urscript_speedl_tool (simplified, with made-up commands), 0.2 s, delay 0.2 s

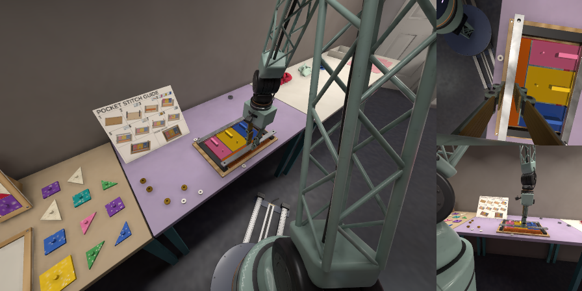R 177 618 576, 0 100 0, -62 0 79, 25. Base. Head -13 48. Camera 705, 0 74 67, 100 0 0

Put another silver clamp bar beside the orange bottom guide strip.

speedl(in_tool([0.001, -0.001, 0.005, 0.00, 0.00, 0.00]), a=5)
rq_move(254)
set_base([0.000, 0.000, 0.00])
set_head([0.00, 0.00])
